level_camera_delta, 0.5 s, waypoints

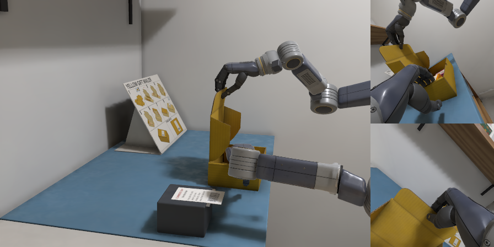R 116 168 1234, -49 86 14, -86 -51 11, 0, tips 15 40 124, 17 52 124, 4 51 126, -12 49 122, -28 51 110. L 177 370 1070, 9 79 60, -6 61 -79, 51, tips 15 -14 124, 21 -79 126, 4 -80 125, -13 -80 122, -27 -82 109. Base. Camera 1253, 0 21 98, 100 -1 0

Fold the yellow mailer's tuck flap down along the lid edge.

R518511496513501547501t503533483i503484493m500491495r502492496l502497499 L501509500497500499485t500500499i499503499m501509499r500500500l500500500 B500500500
